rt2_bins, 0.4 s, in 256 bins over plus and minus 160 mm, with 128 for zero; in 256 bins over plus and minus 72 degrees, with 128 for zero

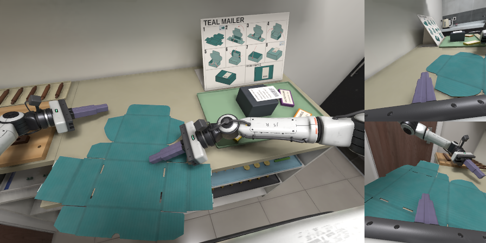R 402 24 863, 0 90 -43, 100 0 0, 0. L 657 196 886, 40 -87 -30, -91 -41 -1, 0. Base. Head -12 50. Camera 145 -16 1345, 63 -13 -77, -21 -98 0

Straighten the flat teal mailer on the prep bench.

0 130 128 110 129 128 127 255 128 128 128 128 128 128 252 128 128 128 128 128
